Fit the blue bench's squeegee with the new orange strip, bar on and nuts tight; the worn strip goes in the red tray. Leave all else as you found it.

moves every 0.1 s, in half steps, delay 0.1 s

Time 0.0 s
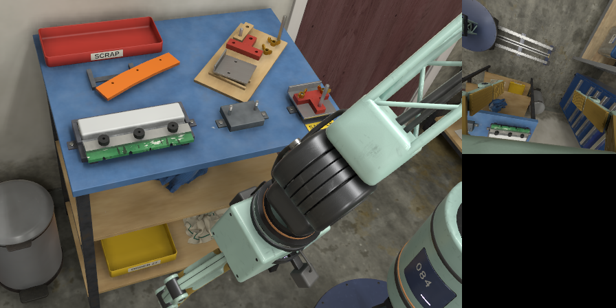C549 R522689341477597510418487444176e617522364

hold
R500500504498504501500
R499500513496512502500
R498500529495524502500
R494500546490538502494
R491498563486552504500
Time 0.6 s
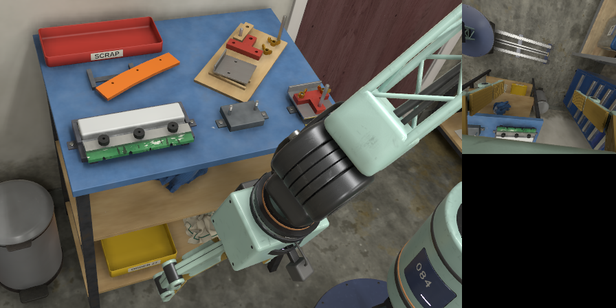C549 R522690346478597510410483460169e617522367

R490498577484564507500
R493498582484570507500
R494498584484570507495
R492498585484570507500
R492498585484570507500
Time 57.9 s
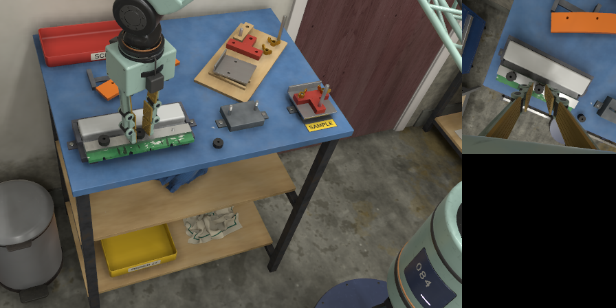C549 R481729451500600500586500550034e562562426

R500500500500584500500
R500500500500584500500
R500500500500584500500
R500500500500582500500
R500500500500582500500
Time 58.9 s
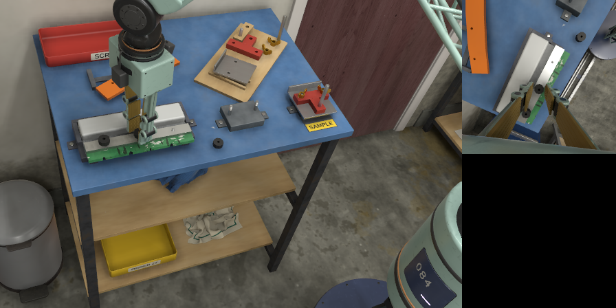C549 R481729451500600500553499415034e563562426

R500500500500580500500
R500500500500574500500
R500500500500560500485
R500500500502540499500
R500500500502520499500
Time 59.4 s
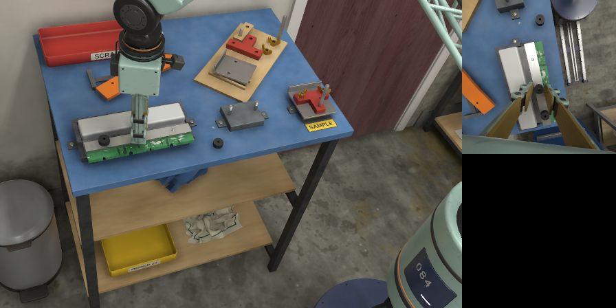C549 R481729451500600500496500400026e563562426

hold
hold
R500500500500500500492
hold
R500500500500500500504
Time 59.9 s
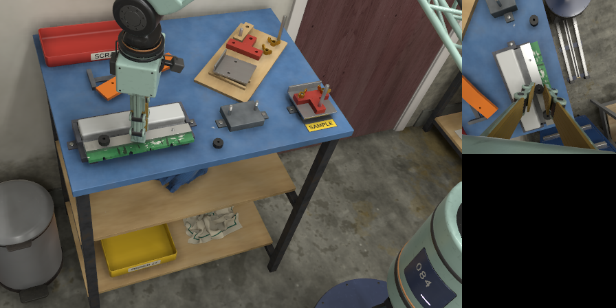C549 R481729451500600500493500400025e562562426

hold
hold
R500500500500492500500
R500500500500482500500
R500500500500462500500
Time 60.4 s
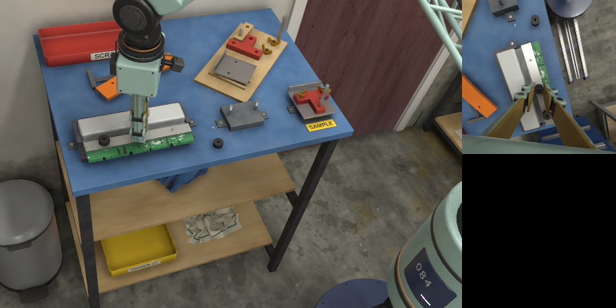C549 R481729451500600500499500400025e562562426

R500500500500442500500
R500500500500428500500
R500500500500420500500
R500500500500418500500
R500500500500416500500
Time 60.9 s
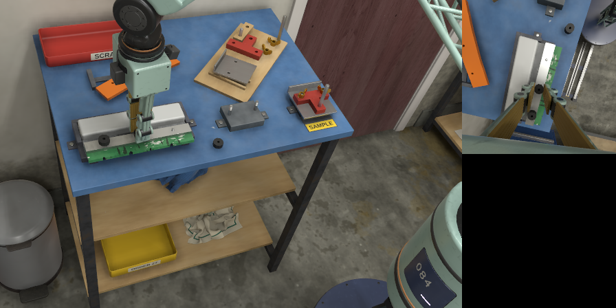C549 R481729451500600500560500420025e563562426

R500500500500416500500
R500500500500416500500
R500500500500418500500
R500500500500418500500
R500500500500416500500
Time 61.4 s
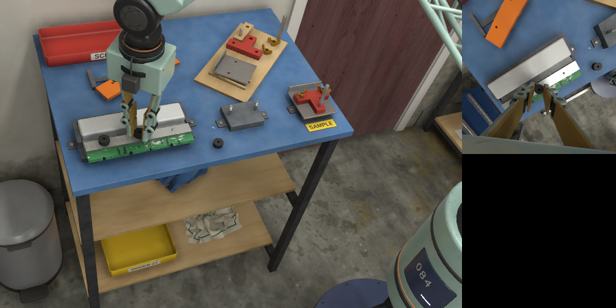C549 R481729451500600500599500484025e563562426

R500500500500416500500
R500500500500416500500
R500500500500416500500
R500500500500416500500
R500500500500418500500
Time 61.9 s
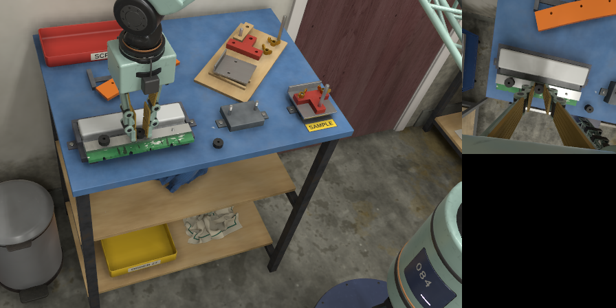C549 R481729451500600500582500557025e563562426

R500500500500418500500
R500500500500416500500
R500500500500416500500
R500500500500416500500
R500500500500416500500
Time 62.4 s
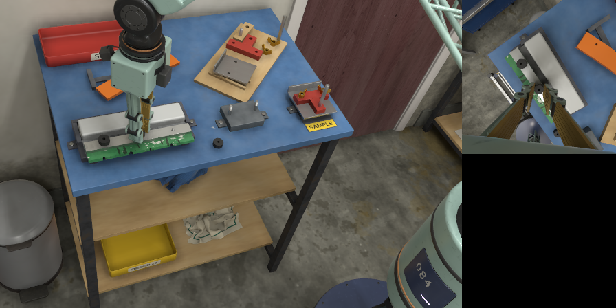C549 R481728451500600500519500598025e563562426

R500500500500416500500
R500500500500418500500
R500500500500418500500
R500500500500416500500
R500500500500416500500
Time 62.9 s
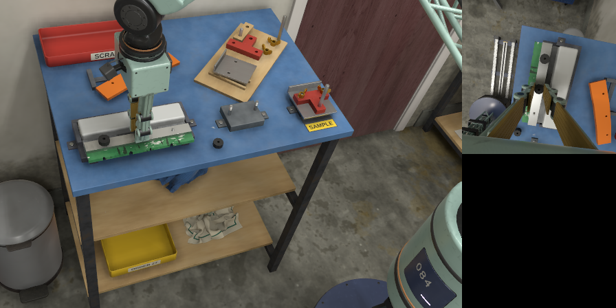C549 R481728451500600500446500584025e563562426

R500500500502416499500
R500500500502416499500
R500500500500416500500
R500500500500418500500
R500500500500416500500
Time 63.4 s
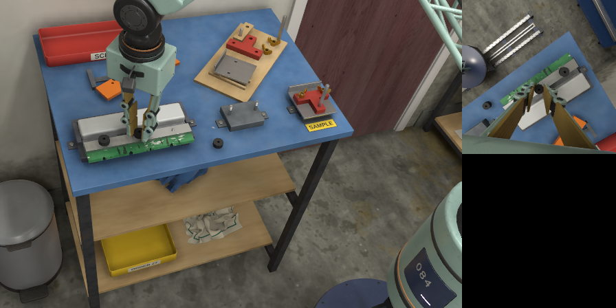C549 R481728451500600500403500522025e563562426

R500500500500416500500
R500500500500416500500
R500500500500416500500
R500500500500418500500
R500500500500420500500
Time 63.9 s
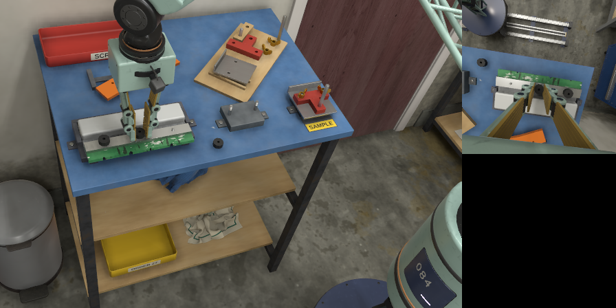C549 R481728451500600500414500448025e563562426

R500500500500426500500
R500500500500436500510
R500500500500456500509
R500500500500478500500
R500500500500500500500
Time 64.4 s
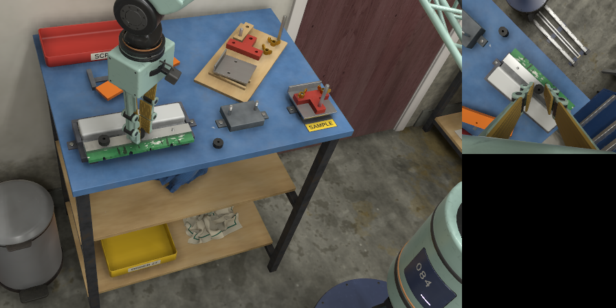C549 R481728451500600500449500414034e563562426

R500500500500520500500
R500500500500542500500
R500500500500560500500
R500500500500574500500
R500500500500582500500
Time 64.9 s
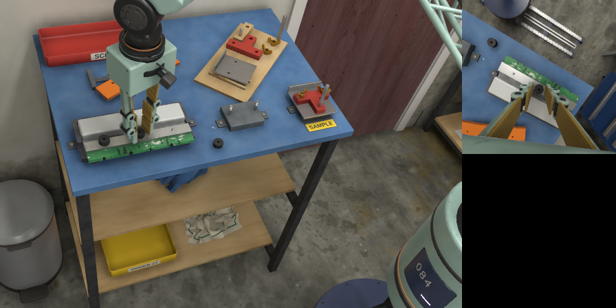C549 R481728451500600500418500442034e563562426

R500500500500584500500
R500500500500584500500
R500500500500584500500
R500500500500582500500
R500500500500582500500
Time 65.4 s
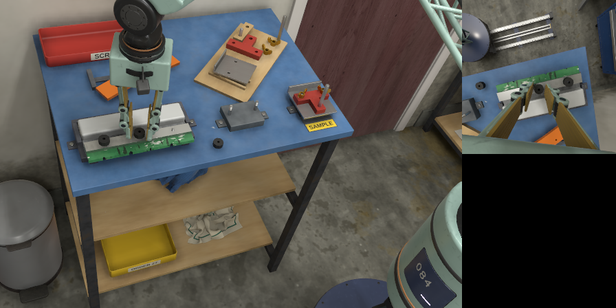C549 R481728451500600500401500515034e563562426

R500500500500584500500
R500500500500584500500
R500500500500584500500
R500500500500582500500
R500500500500582500500
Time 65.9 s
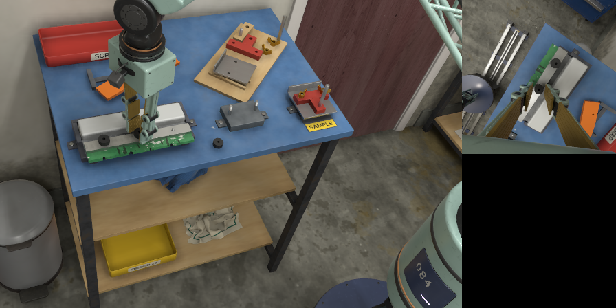C549 R481728451500600500440500580034e563562426

R500500500500584500500
R500500500500584500500
R500500500500584500500
R500500500500582500500
R500500500500582500500
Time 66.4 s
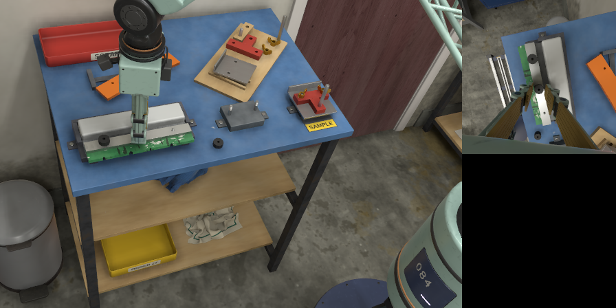C549 R481728451500600500512500599034e563562426

R500500500500584500500
R500500500500584500500
R500500500500584500500
R500500500500584500500
R500500500500582500500
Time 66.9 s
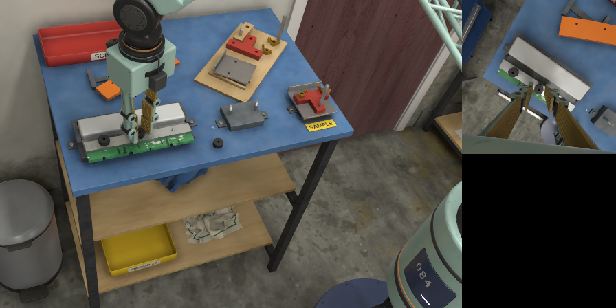C549 R481728451500600500578500563034e563562426

R500500500500582500500
R500500500500584500500
R500500500500584500500
R500500500500584500500
R500500500500582500500
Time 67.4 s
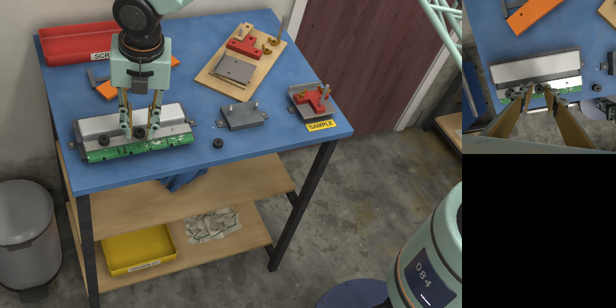C549 R481728451500600500600500491034e563562426

R500500500501582502500
R500500500501584502500
R500500500500584500500
R500500500498584501500
R500502500500582500500
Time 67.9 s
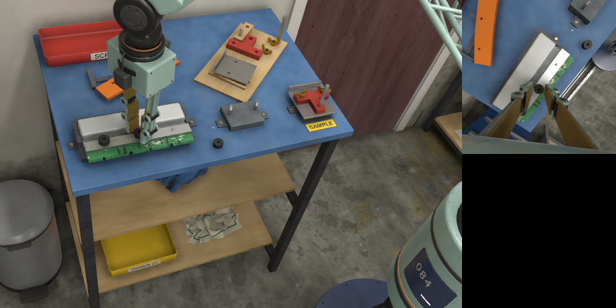C549 R481728451500600500565500424034e563562426

R500500500500582500500
R499500498500580500500
R500500500500574500500
R500500500500560500485
R500500500500540500500
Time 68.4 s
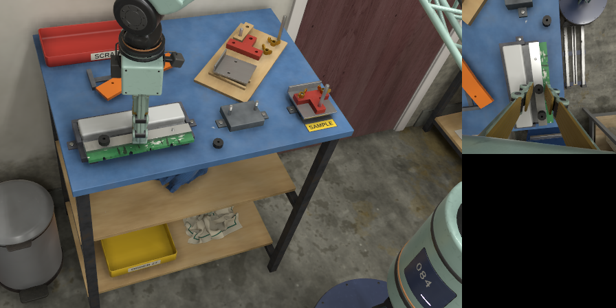C549 R481728451500600500502500400034e563562426

R500500500500520500500
hold
hold
R500500500500500500500
R500500500500500500492
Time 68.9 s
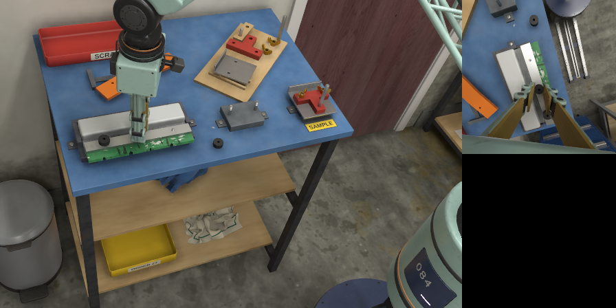C549 R481728451500600500493500400025e563562426

hold
hold
R500500500500492500500
R500500500500482500500
R500500500500462500500
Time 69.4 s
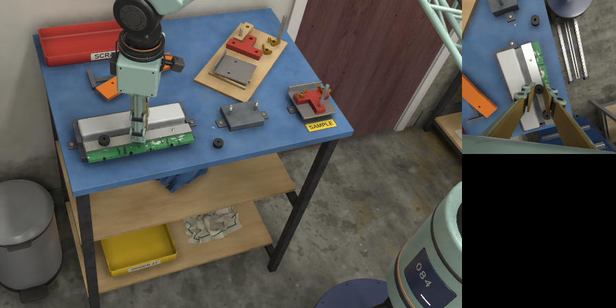C549 R481728451500600500499500400025e563562426

R500500500500442500500
R500500500500428500500
R500500500500422500500
R500500500500418500500
R500500500500416500500
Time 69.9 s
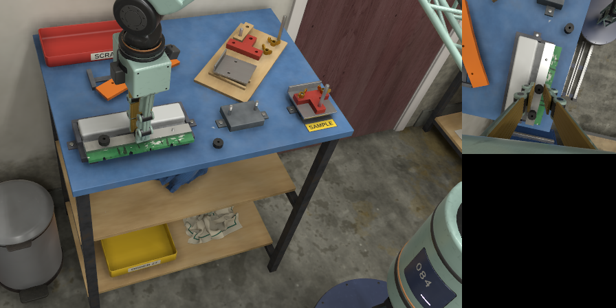C549 R481728451500600500560500420025e563562426

R500500500500416500500
R500500500500416500500
R500500500500416500500
R500500500500416500500
R500500500500418500500
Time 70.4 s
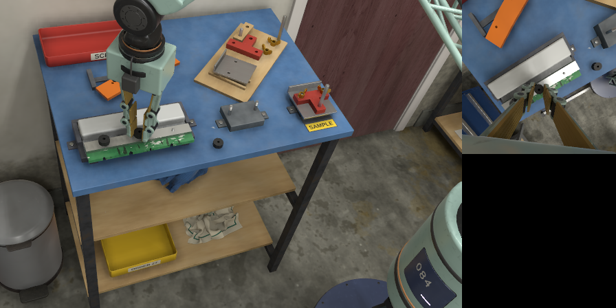C549 R481728451500600500599500484025e563562426

R500500500500418500500
R500500500500416500500
R500498500500416500500
R500498500500416500500
R500500500500416500500
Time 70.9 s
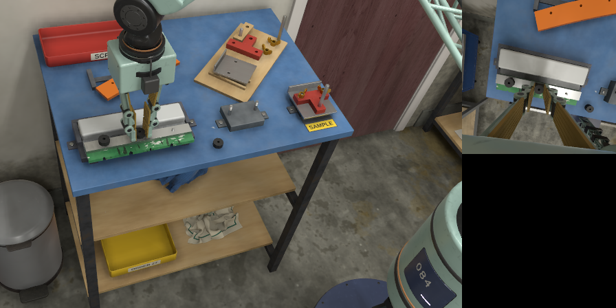C549 R481728451500600500582500557025e563562426

R500500500500418500500
R500500500500418500500
R500500500500416500500
R500500500500416500500
R500498500500416500500
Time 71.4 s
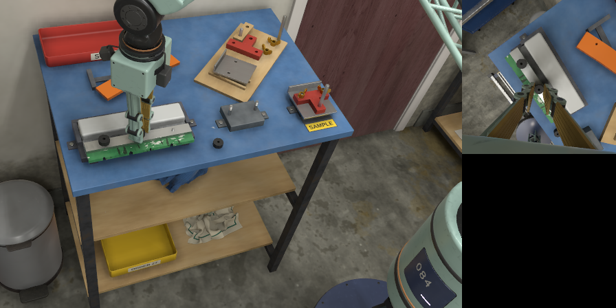C549 R481728451500600500519500598025e563562426

R500498500500416500500
R500498500500416500500
R500500500500418500500
R500500500500418500500
R500500500500416500500
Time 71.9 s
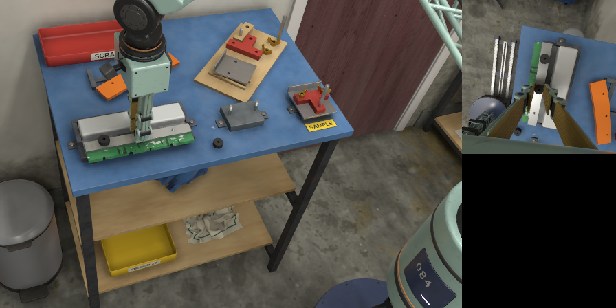C549 R481728451500600500446500584025e563562426

R500500500500416500500
R500498500500416500500
R500498500500418500500
R500498500500416500500
R500498500500416500500
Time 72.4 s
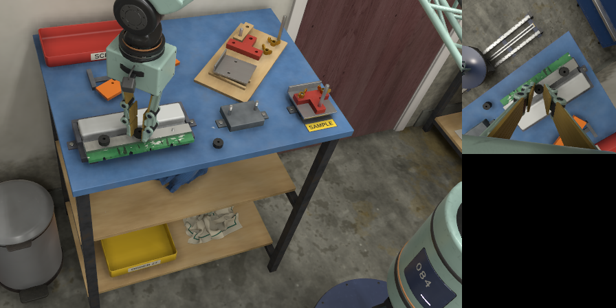C549 R481728451500600500403500523025e563562426

R500498500500416500500
R500500500500418500500
R500500500500418500500
R500498500500416500500
R500498500500418500500
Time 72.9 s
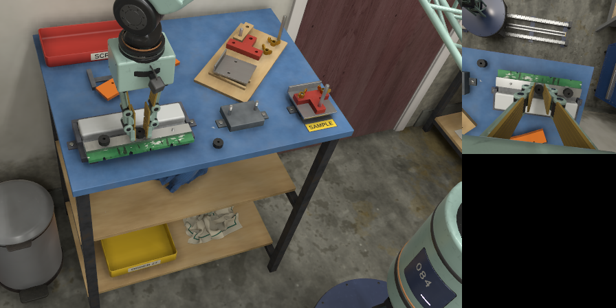C549 R481728451500600500414500449025e563562426

R500500500500424500500
R500500500500436500510
R500500500500456500509
R500500500500478500500
R500500500500500500500
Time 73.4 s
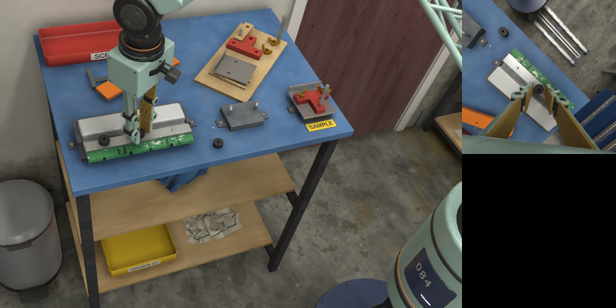C549 R481728451500600500449500414034e563562426

R500500500500520500500
R500500500500542500500
R500500500500562500500
R500500500500576500500
R500500500500582500500
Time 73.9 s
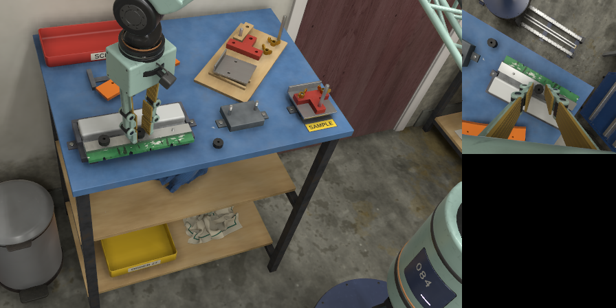C549 R481728451500600500418500443034e563562426

R500500500500582500500
R500500500500582500500
R500500500500584500500
R500500500500584500500
R500500500500584500500
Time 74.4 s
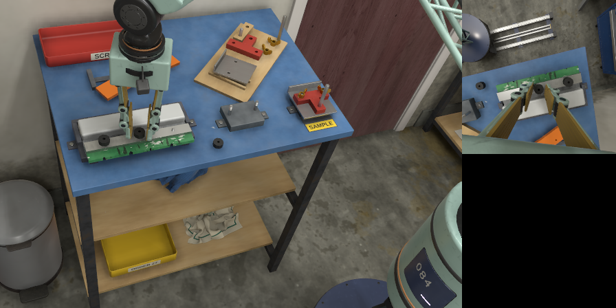C549 R481728451500600500401500516034e563562426

R500500500500584500500
R500500500502582499500
R500500500500582500500
R500500500500584500500
R501500502500584500500
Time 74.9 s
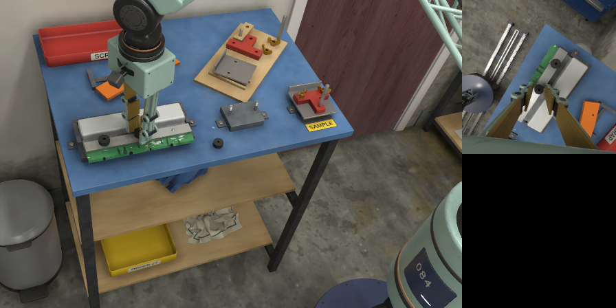C549 R481728451500600500440500580034e563562426

R500500500500584500500
R500500500500582500500
R500500500500582500500
R500500500500584500500
R500500500500584500500
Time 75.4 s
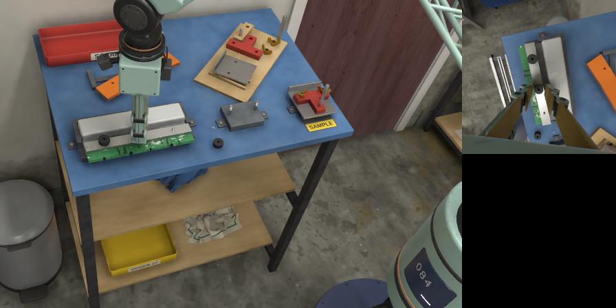C549 R481728451500600500513500599034e563562426

R500500500500582500500
R500500500500582500500
R500500500500584500500
R500500500500584500500
R500500500500584500500
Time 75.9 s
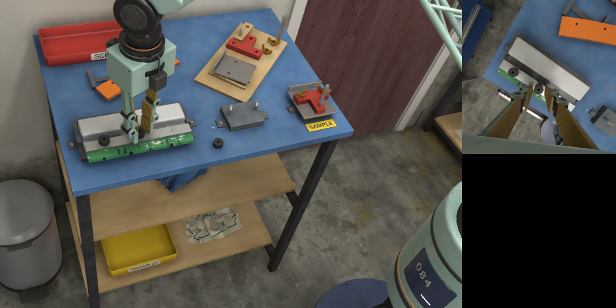C549 R481728451500600500578500563034e563562426

R500500500500584500500
R500500500500582500500
R500500500500582500500
R500500500500584500500
R500500500500584500500
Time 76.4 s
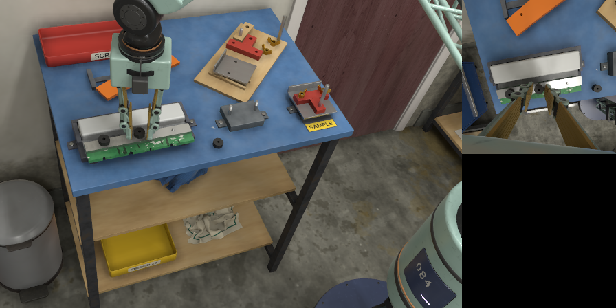C549 R481728451500600500600500491034e563562426

R500500500500584500500
R500500500500584500500
R500500500500582500500
R500500500500582500500
R500500500501584502500
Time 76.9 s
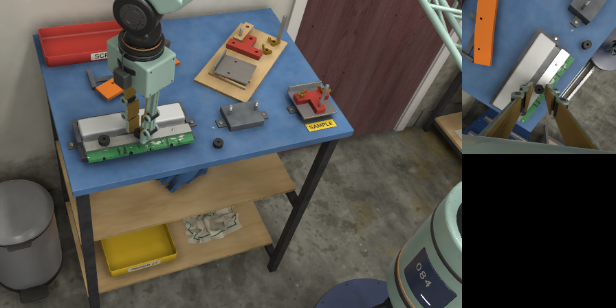C549 R481728451500600500565500424034e563562426

R500500500501584502500
R500500500500580500500
R500500500500572500500
R500500500500558500485
R499498498500540500500
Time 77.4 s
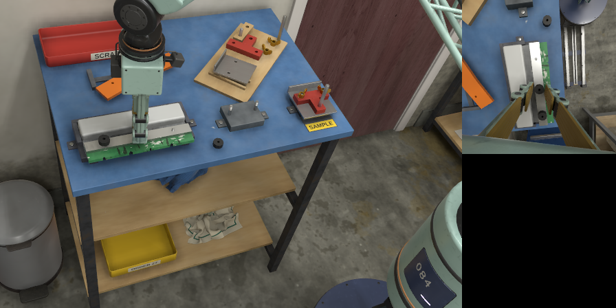C549 R481728451500600500503500400034e563562426

R500500500500522500500
hold
hold
R500500500
R500500500500500500494
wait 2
R500500500500492500500
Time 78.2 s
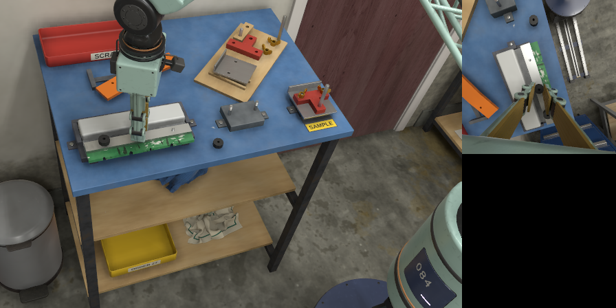C549 R481728451500600500493500400024e563562426

R500500500500480500500
R500500500500462500500
R500500500500442500500
R500500500499428498500
R500500500499420498500
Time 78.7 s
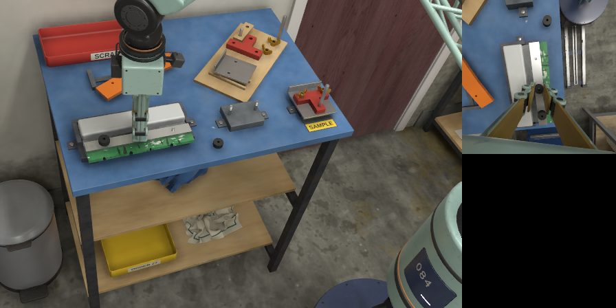C549 R481728451499600500526500403024e563562426

R500500500500418500500
R500500500500416500500
R500500500499416498500
R500500500500418500500
R500500500500418500500
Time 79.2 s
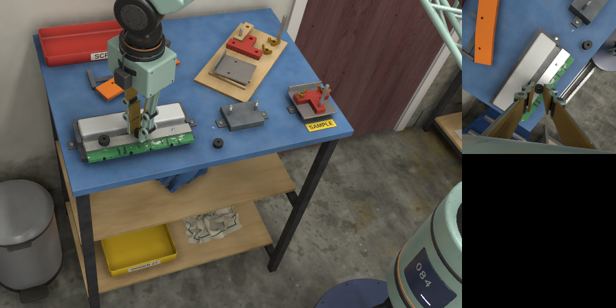C549 R481728451500600500585500448024e563561426

R500500500499416498500
R500500500500416500500
R500500500500416500500
R500500500502416499500
R498500501502416499500
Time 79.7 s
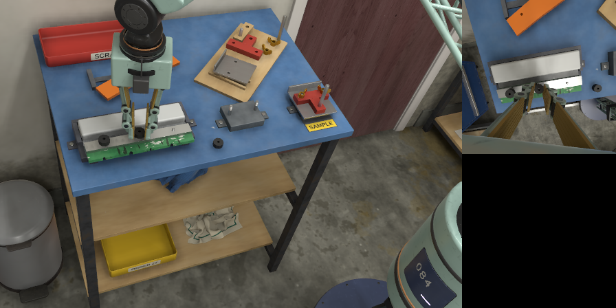C549 R481728451500600500598500522024e563562426

R498500501500416500500
R498500501500416500500
R500500500502418499500
R500500500502418499500
R500500500500416500500
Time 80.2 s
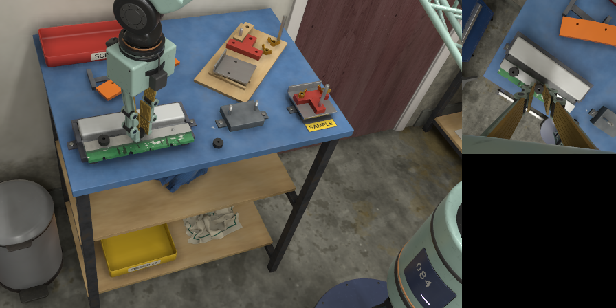C549 R481728451500600500555500583024e563562426

R500500500500416500500
R500500500500416500500
R500500500500416500500
R500500500500418500500
R500500500500418500500
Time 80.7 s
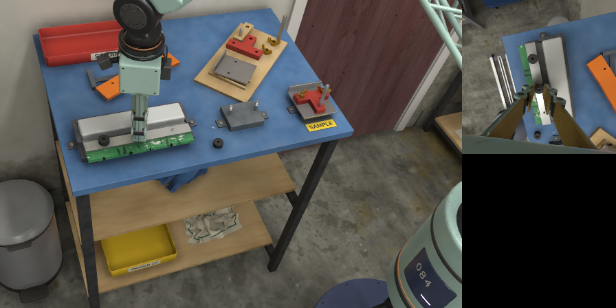C549 R481728451500600500481500598024e563562426

R500500500500416500500
R500500500500416500500
R500500500500416500500
R500500500500416500500
R500500500500418500500
